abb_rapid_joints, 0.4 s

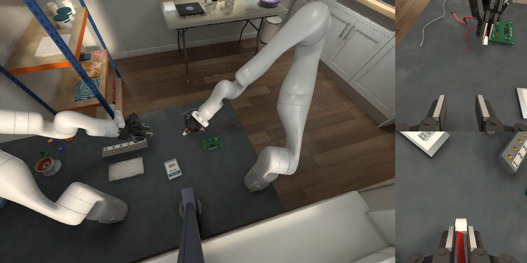R joints -19 46 -51 128 -7 8 128, 369 -55 94, -1 59 -80, 66 61 44, 13. L joints -55 51 -69 140 -10 3 87, 372 151 146, 20 -72 -67, -96 -27 1, 34. Camera -92 -14 812, 52 -11 -85, -20 -98 0
T_ROB_R: MoveAbsJ [-19.5,45.5,-51.2,127.6,-7.2,8.0,127.9], vmax, fine, tool0;
T_ROB_R: g_MoveTo 12.8;
T_ROB_L: MoveAbsJ [-55.2,51.0,-68.7,139.9,-9.7,2.6,86.6], vmax, fine, tool0;
T_ROB_L: g_MoveTo 33.7;

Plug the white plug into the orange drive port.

T_ROB_R: MoveAbsJ [-13.0,33.3,-44.5,133.4,-1.6,6.3,129.6], vmax, fine, tool0;
T_ROB_R: g_MoveTo 0.0;
